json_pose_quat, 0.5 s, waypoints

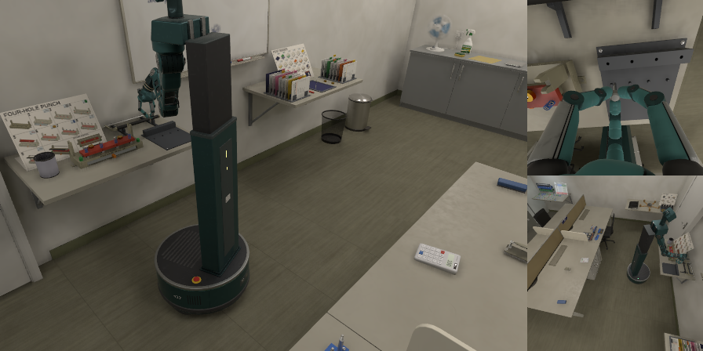R 459 -264 130, 0 -1 -100, -83 -56 0, 10, tips 0 -14 152, 12 7 152, -11 7 152. Base. Camera -907 1329 950, 32 -79 -52, -92 -39 2
{"arm": {"position": [0.459, -0.264, 0.130], "rotation": [0.003, 0.884, -0.468, 0.004], "gripper": 0.010, "thumb": [0.000, -0.014, 0.152], "index": [0.012, 0.007, 0.152], "middle": [-0.011, 0.007, 0.152]}, "base": [0.000, 0.000, 0.000]}

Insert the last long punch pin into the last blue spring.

{"arm": {"position": [0.472, -0.092, 0.143], "rotation": [0.002, 0.903, -0.429, 0.002], "gripper": 0.000, "thumb": [0.000, -0.001, 0.145], "index": [-0.005, -0.003, 0.142], "middle": [0.004, -0.002, 0.143]}}
